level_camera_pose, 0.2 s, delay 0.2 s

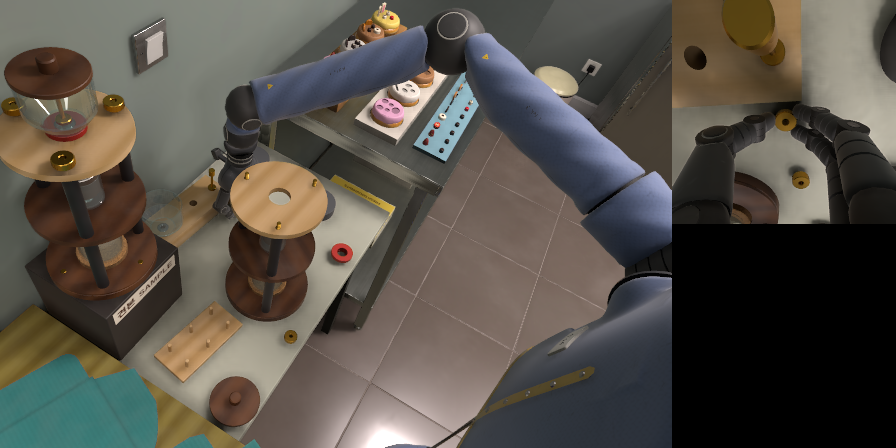R -70 1051 862, -1 100 -1, 65 1 76, 21, tips 0 -22 177, 15 21 178, -15 20 178. Camera 1816, 14 77 62, 98 -18 0
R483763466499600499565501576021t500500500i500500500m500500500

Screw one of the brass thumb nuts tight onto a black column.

R483763466499600499565501576004t500508497i500494498m500494498
